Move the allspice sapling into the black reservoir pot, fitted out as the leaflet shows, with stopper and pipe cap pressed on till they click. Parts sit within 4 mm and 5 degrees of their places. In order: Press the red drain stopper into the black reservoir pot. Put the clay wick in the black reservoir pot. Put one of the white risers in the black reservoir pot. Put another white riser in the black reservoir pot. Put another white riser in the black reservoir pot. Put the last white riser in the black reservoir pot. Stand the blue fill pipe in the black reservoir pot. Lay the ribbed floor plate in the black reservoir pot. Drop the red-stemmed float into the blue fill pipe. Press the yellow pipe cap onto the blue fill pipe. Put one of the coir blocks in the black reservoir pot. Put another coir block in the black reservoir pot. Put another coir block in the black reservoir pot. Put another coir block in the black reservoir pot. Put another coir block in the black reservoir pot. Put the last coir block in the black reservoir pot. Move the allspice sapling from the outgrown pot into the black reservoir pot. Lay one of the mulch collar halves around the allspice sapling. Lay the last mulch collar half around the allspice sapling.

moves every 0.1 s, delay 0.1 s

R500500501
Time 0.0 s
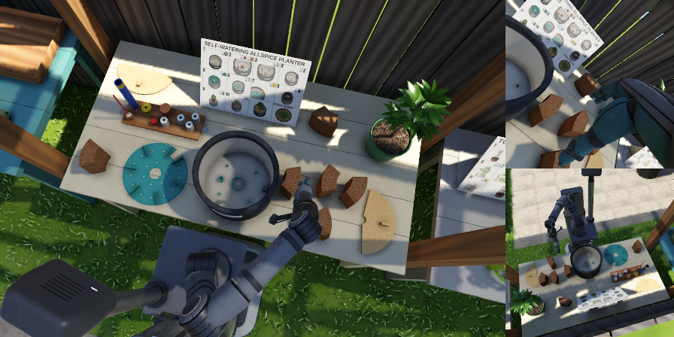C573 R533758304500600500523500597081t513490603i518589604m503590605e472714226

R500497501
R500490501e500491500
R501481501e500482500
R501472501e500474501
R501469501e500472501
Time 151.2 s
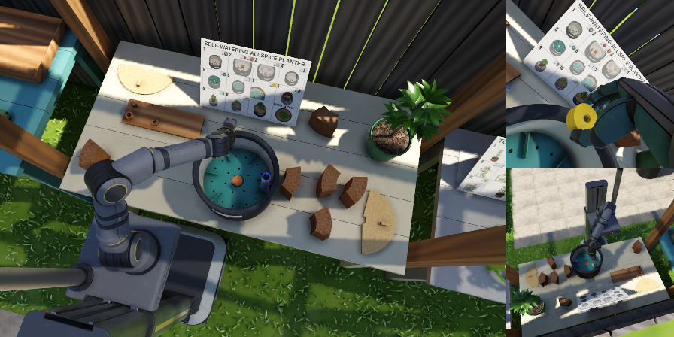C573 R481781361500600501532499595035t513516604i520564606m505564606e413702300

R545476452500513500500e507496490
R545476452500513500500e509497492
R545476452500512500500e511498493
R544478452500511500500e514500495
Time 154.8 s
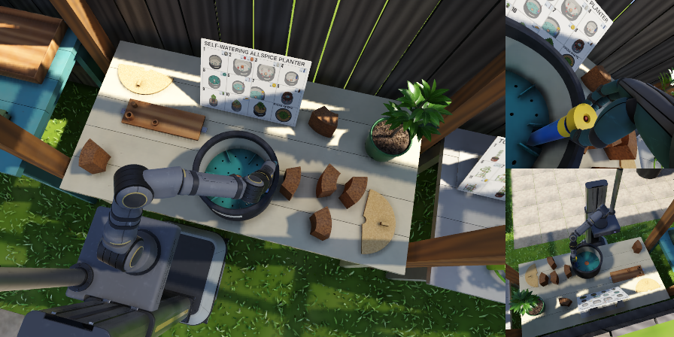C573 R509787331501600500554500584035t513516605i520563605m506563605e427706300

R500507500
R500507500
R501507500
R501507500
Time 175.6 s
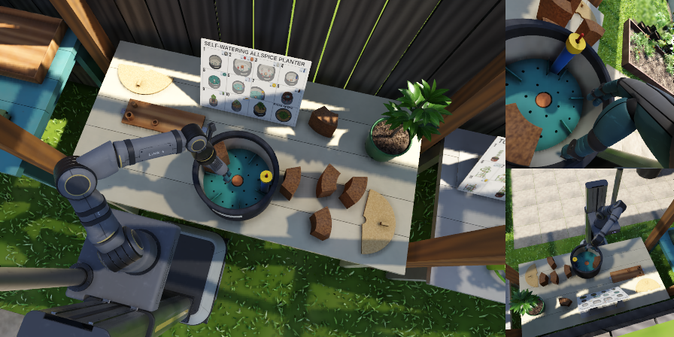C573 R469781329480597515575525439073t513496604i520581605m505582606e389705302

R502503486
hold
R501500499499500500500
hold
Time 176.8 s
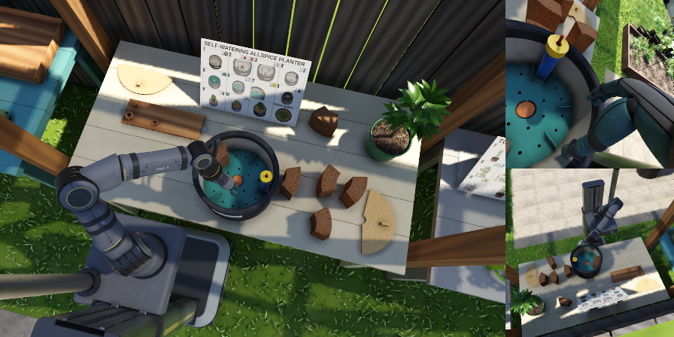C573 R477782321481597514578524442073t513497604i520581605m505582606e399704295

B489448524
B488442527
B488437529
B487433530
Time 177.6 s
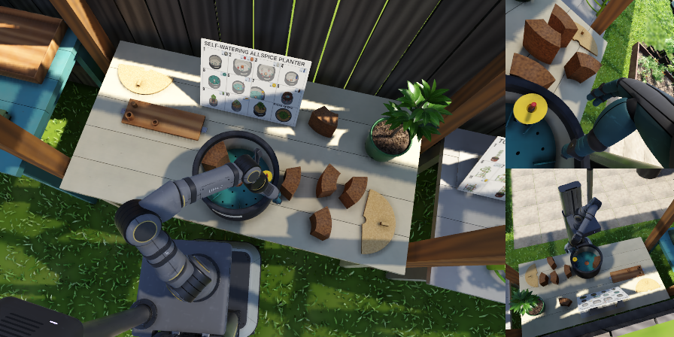C573 R514782314479597511586524455073t513497604i520581605m505582606e442704275

B486429533
B486431532
B487434530
B488438528
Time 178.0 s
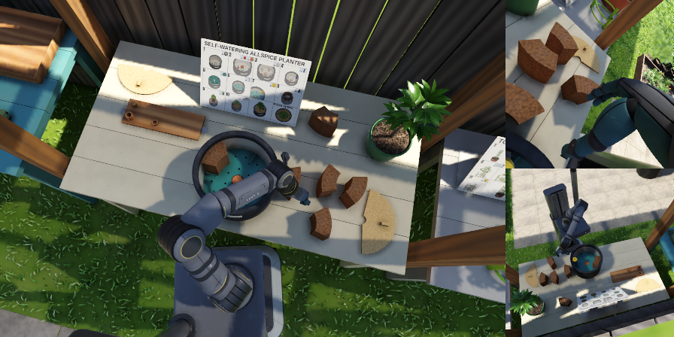C573 R535782313478597509590524463073t513497604i520581605m505582606e467704267

B489443526
B490449524
B491456520
R499500501 B493463517
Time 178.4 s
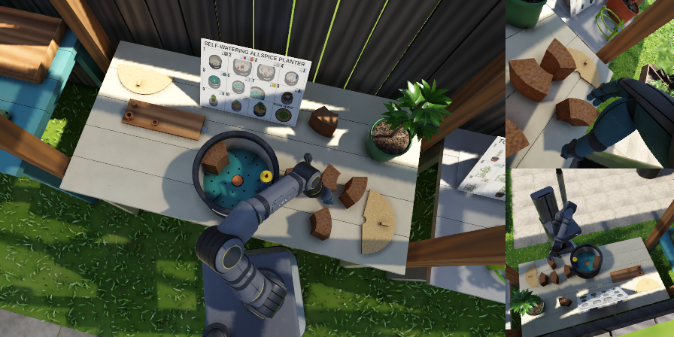C573 R552782313477597507592524470073t513497604i520581605m505582606e486704263

B494471513
B495479510
B497488506
hold
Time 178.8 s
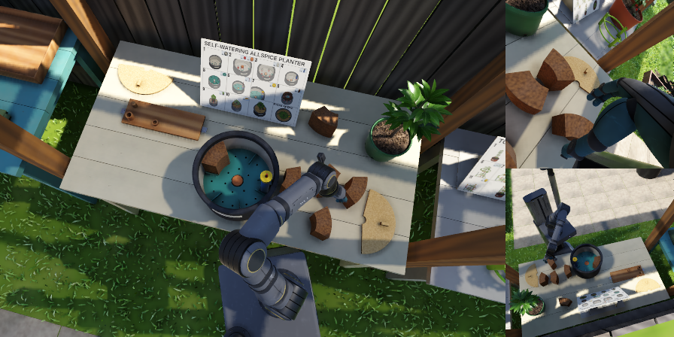C573 R560782314477597507593524473073t513497604i520581605m505582606e495704262

hold
hold
hold
R506509512
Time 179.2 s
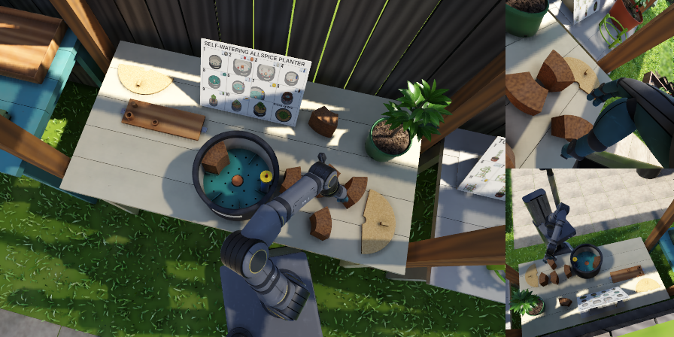C573 R560782314477597507593524474073t513497604i520581605m505582606e495704262

R511518524
R518529538
R521536545
R523542548
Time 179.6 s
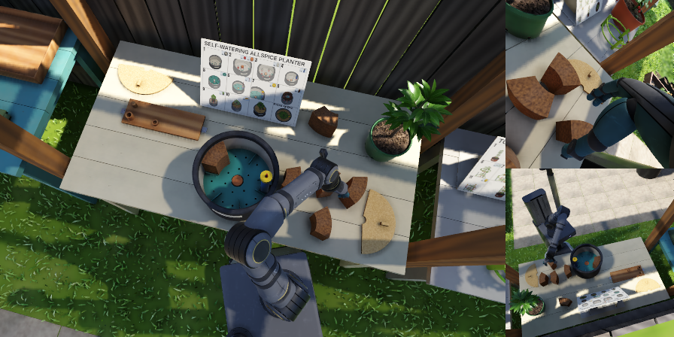C573 R563788322477597506593524473073t513497604i520581605m505582606e499710273

R522545545501501500500
R516543532
R509538518
R503525507
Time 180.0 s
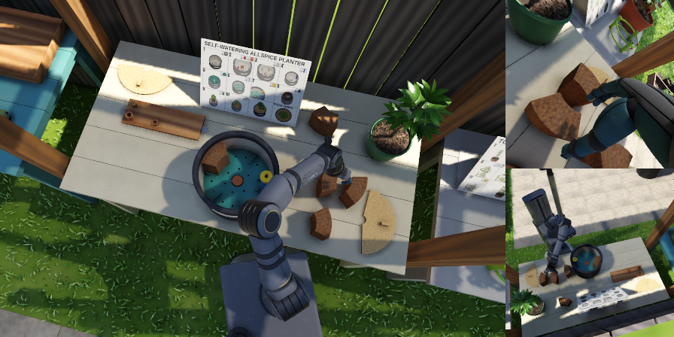C573 R570802336477597506593524473073t513497604i520581605m505582606e505721287

R501512502501500500500
hold
hold
hold
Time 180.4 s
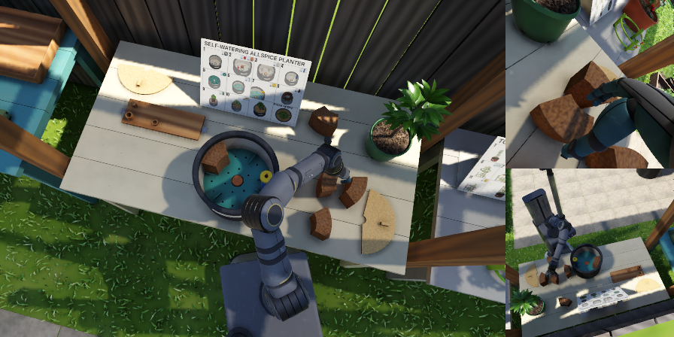C573 R570807337477597507593524473073t513497604i520581605m505582606e505722288

R500510500
R500520500
R500528500
R500529501
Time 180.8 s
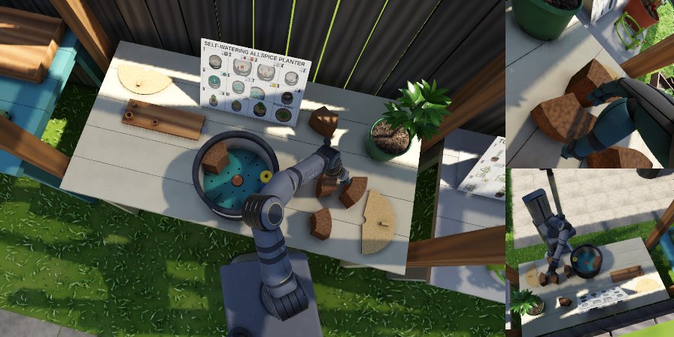C573 R570812337477597507593524473073t513497604i520581605m505582606e505724290

R501526500
R501522500t500504500i500497500m500498500
R501515500t500506500i500495500m500496500
R500508500t500506500m500496500
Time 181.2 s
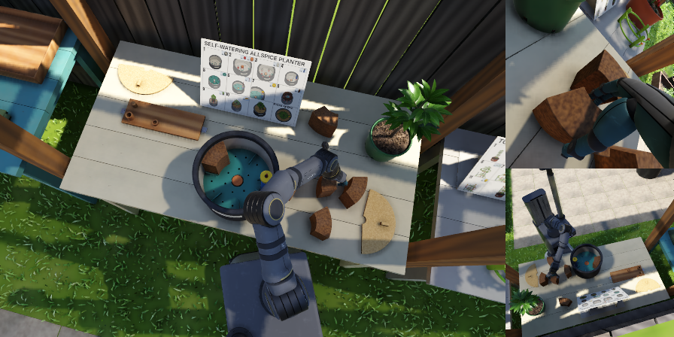C573 R570820337477597507593524473068t513500604i520579605m505581606e506728292

R500503500t499506500i500495500m500496500
Rt499506500i500495500m500495500
Rt500506500i500495500
Rt500501500i500495500m501495500
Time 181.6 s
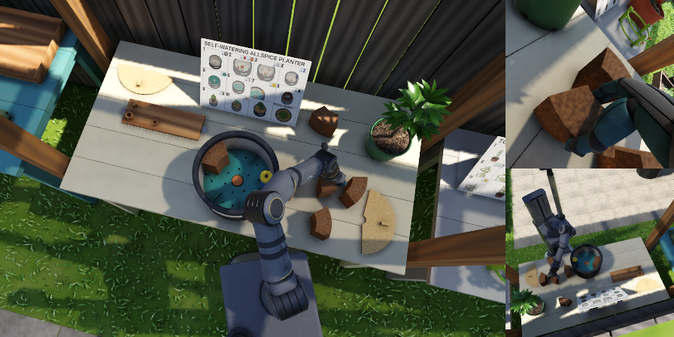C573 R570821337477597507593524473058t513505604i520574605m505575606e506728292

Ri500501500m501495500
Rt500501500i500499500m500500499
Rt501515500i500494500m500495499
Rt502529496i499487499m499489498
Rt502537492i499482498m499483497
hold
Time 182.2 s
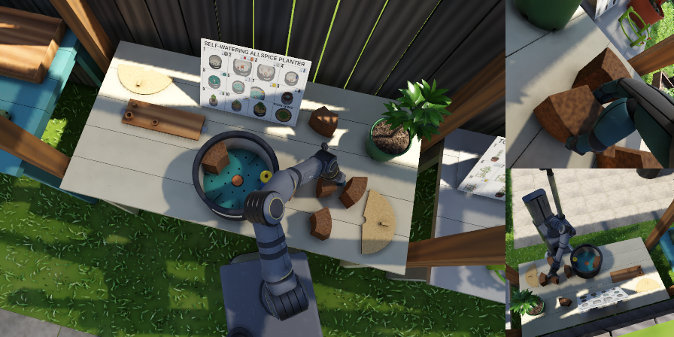C573 R570821337477597507593524473054t513508604i520573605m505574605e506728292

Rt502535492i499480498m500481497
hold
Rm500481496
R500501500500500501500
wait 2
R500485500
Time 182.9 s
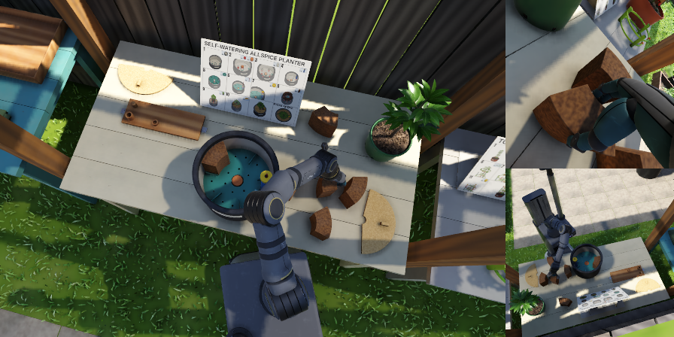C573 R570821337477597507593524473053t513508605i521573605m506573605e506728292

R500467500
R500447500
R499435500500499500500e494472480
R496429502500497501500e493472477
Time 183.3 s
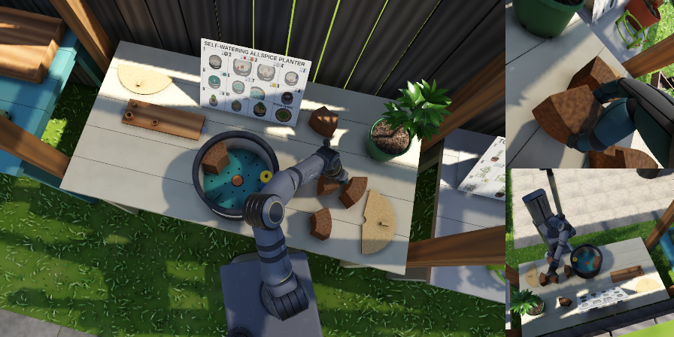C573 R570807337477597507593524473052t513508605i521573605m506573605e505722288

R490428503500494501500e493472475
R482430505500493501500
R473434508500493501500
R463440511500493501500
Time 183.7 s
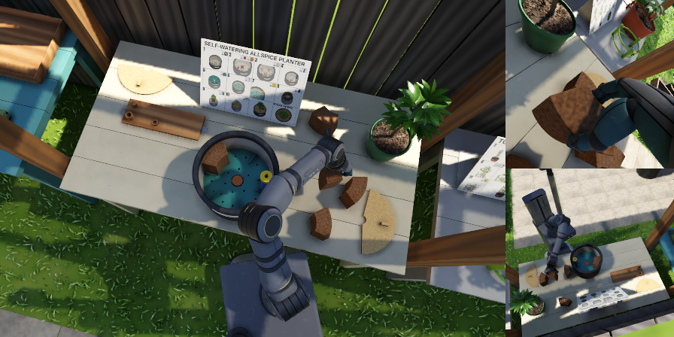C573 R565784338475597506595525479052t513508605i521573605m506573605e503713279

R455447513500493501500
R447455515499493500500
R441462516499493500500t504535491i498480498
R438466516499493501500
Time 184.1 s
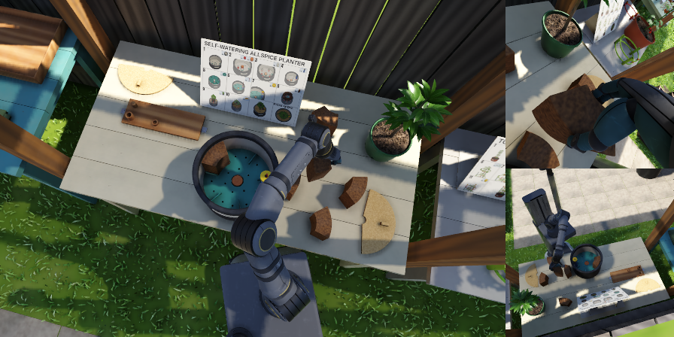C573 R548768342475597504596525487052t513508605i521573605m506573605e498709272

R436469515500492501500
R435470513500492501500
R434471510500492501500
R434470505500493501500
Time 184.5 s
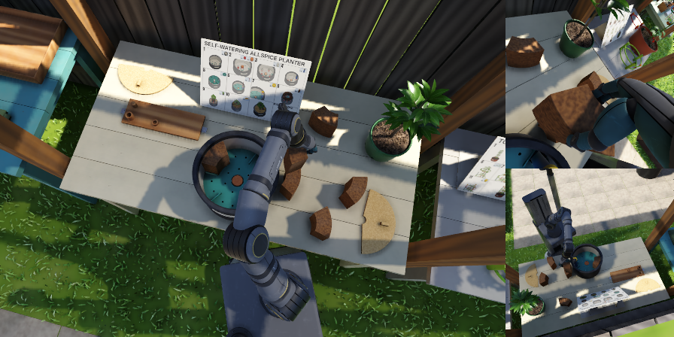C573 R527758346474597501597526496052t514509605i520573605m506573605e494708268

R434470501500493501500
R435470497500493501500
R435470493499493501500e488503492
R435471489499493501500e488504492
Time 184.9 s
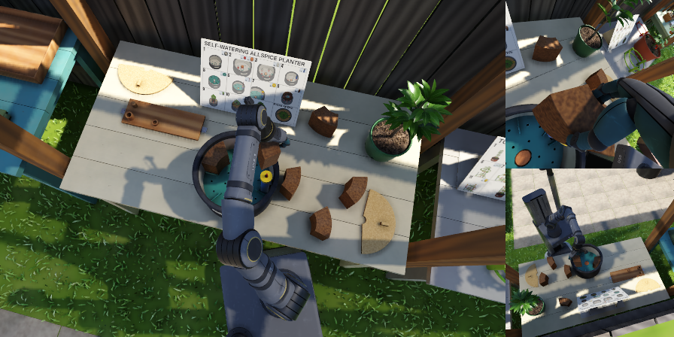C573 R505748345474597499596526503052t514509605i520573605m506573605e491708265

R436471486500493501500e489504493
R436472483500492501500e490504493
R437474480500492502500
R436484478499493502500
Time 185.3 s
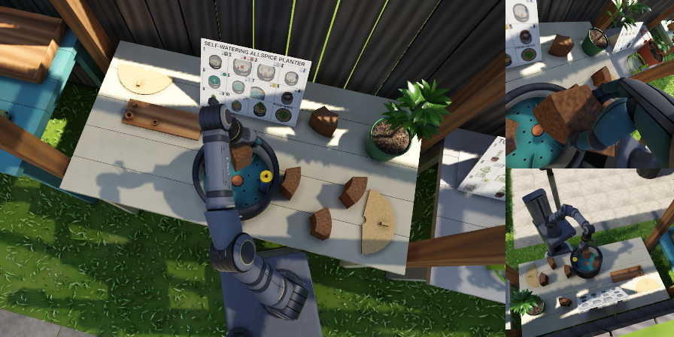C573 R483739340473596497596527511052t514509605i520573605m506573605e487710262

R437497478499493501500
R446519481499493501500
R457540486499493501500t501534491
R473556491500494501500
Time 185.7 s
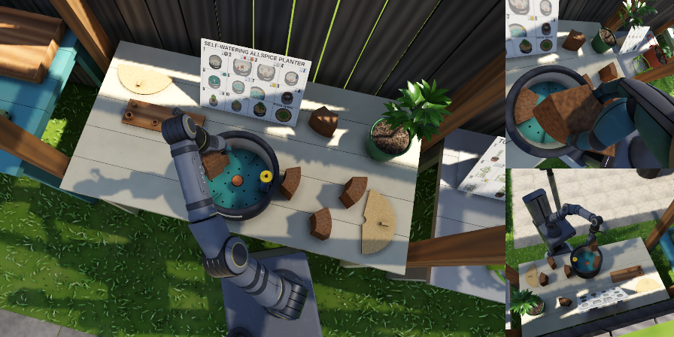C573 R464743333473596494594528519052t514509605i520573605m506573605e482711258

R486563495500495501500
R495557497
R500545499500498500500e490506490
R501527500
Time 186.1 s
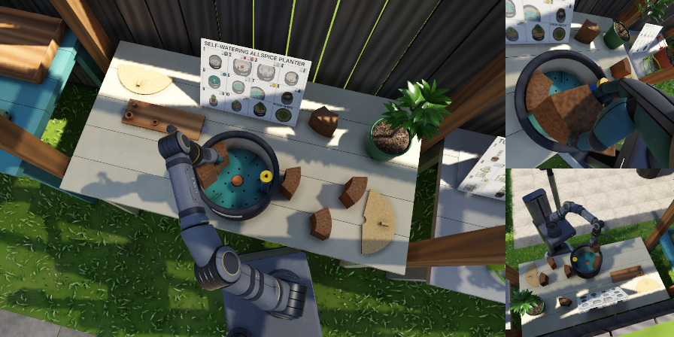C573 R460762331472596493593529523052t513508604i520573605m506573605e478713253

hold
hold
R502500500
hold
hold
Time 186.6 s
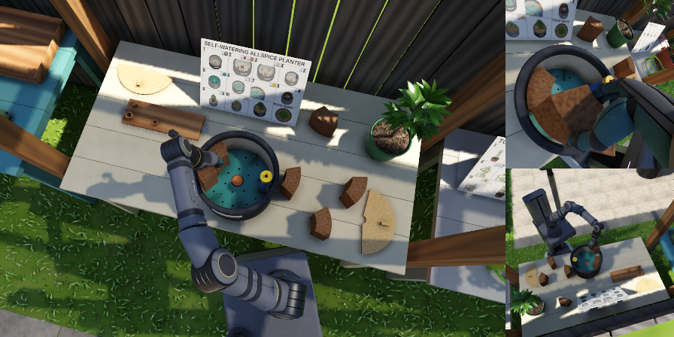C573 R460765331473596493593528523052t513508604i520573605m506573605e477714252

R502508501
R502519502
R501533502
R501542501
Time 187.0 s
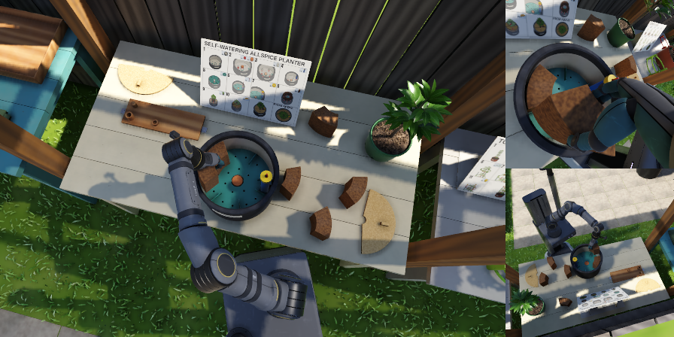C573 R460771332473596493593528523052t513508604i520573605m506573605e476715253

R501548500
R501549500
R501547500
R501543500
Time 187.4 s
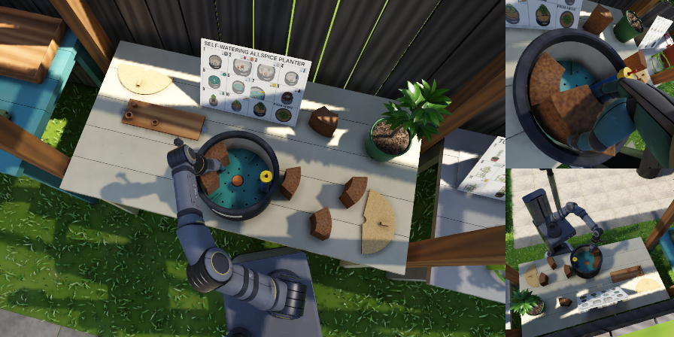C573 R460787332473596493593528523052t513508604i520573605m506573605e473719253

R500537500
R500529500
R500518500
hold
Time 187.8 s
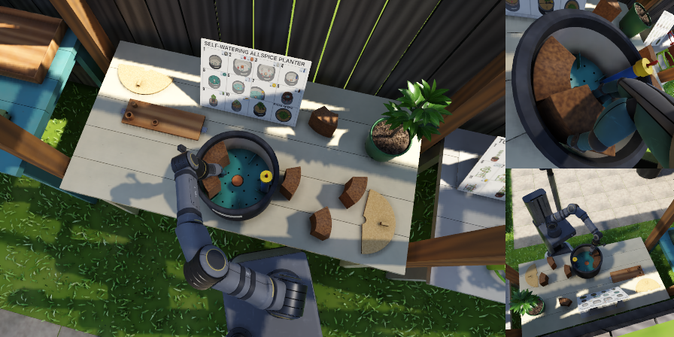C573 R460798332473596493593528523052t513508604i520573605m506573605e471722254

hold
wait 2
R501500500
R501502500
R501505500
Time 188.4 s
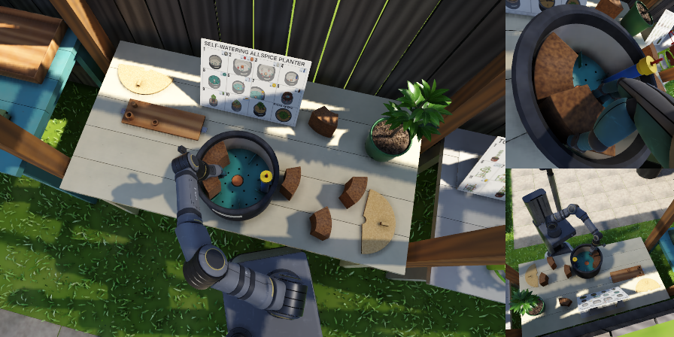C573 R460799332473596493593528523052t513508604i520573605m506573605e471723254

R501506500
R502506500
R502505500
R502505500t503534491m499482496
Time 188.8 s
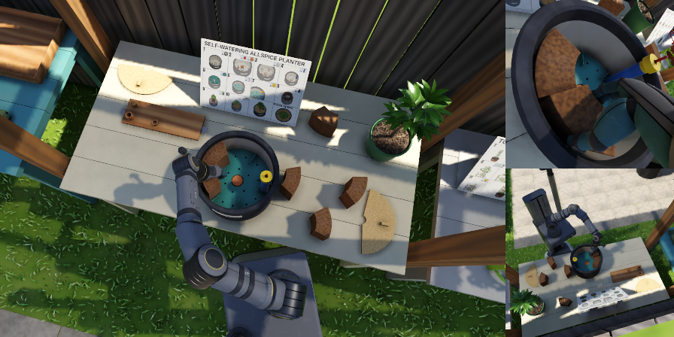C573 R460801331473596493593528523052t513508604i520573605m506573605e470724255

R501506501
R501506501
R501506501
R501506500
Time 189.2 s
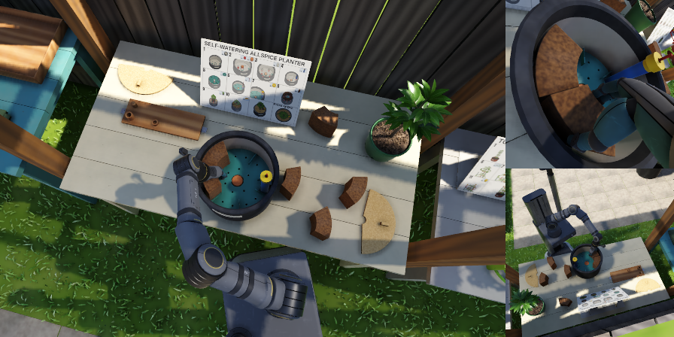C573 R460804332473596493593528523052t513509604i520573605m505573605e470725255

R501506500
R501506500e497505499
R501505500
R501499500
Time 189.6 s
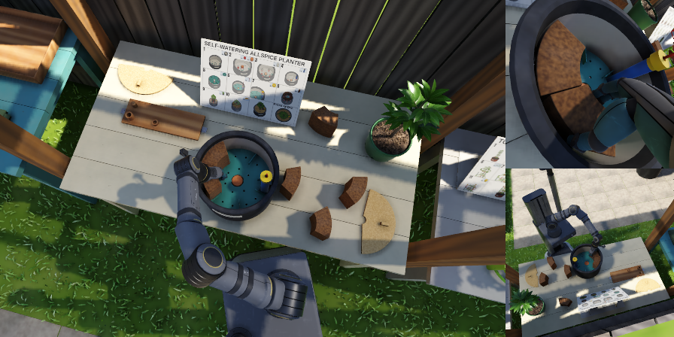C573 R460805332473596493593528523052t513508604i520573605m505573605e469726255

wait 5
Rt503531493i499482498m500484497
Rt501515499i499492500m500493500
Rt500499500i500501500m499500500
Rm500501500
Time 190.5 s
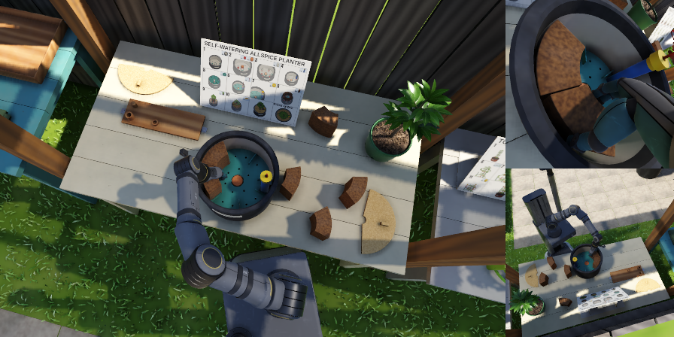C573 R460805331473596493593528523055t513507604i520574605m505574606e469726255

Rt500499500i500502500m500501500
Rt500499500i500502500m500502500
Rt500497500i500504500m500504500
R501500500t500494500m500504500
R501499500i500501500m500502500
